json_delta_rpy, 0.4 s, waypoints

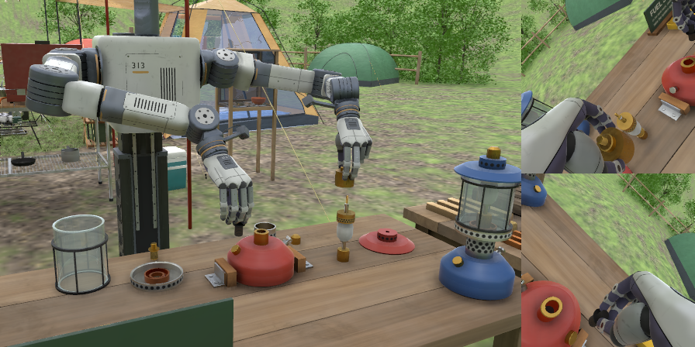R 612 55 155, 7 2 -100, 97 24 7, 4, tips 15 38 124, 21 61 126, 4 53 124, -13 52 122, -27 54 109. L 543 378 209, 0 -1 -100, -96 29 0, 40, tips 15 -17 124, 24 -72 126, 6 -72 125, -10 -43 56, -22 -42 51. Base. Camera 1548 -340 524, -87 42 -26, 43 90 2

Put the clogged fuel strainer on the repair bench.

{"right": {"position": {"x": 35.8, "y": -95.8, "z": -56.5}, "rotation": {"roll": -0.3, "pitch": -0.1, "yaw": -9.9}, "grip": 0.00, "thumb": {"thumb_x": 1.1, "thumb_y": 8.9, "thumb_z": -2.2}, "index": {"index_x": -0.9, "index_y": -7.1, "index_z": -2.4}, "middle": {"middle_x": 0.1, "middle_y": -0.2, "middle_z": 0.0}, "ring": {"ring_x": 0.0, "ring_y": 0.4, "ring_z": -0.1}, "little": {"little_x": -0.3, "little_y": 0.4, "little_z": 0.0}}, "left": {"position": {"x": 0.0, "y": -0.5, "z": 0.3}, "rotation": {"roll": 0.3, "pitch": 0.0, "yaw": 0.4}, "grip": 0.27, "thumb": {"thumb_x": 1.7, "thumb_y": -22.6, "thumb_z": -5.1}, "index": {"index_x": -1.5, "index_y": 11.8, "index_z": -2.5}, "middle": {"middle_x": -0.2, "middle_y": 9.6, "middle_z": -3.1}, "ring": {"ring_x": -0.1, "ring_y": -0.2, "ring_z": -0.1}, "little": {"little_x": 0.5, "little_y": 0.4, "little_z": 0.3}}}
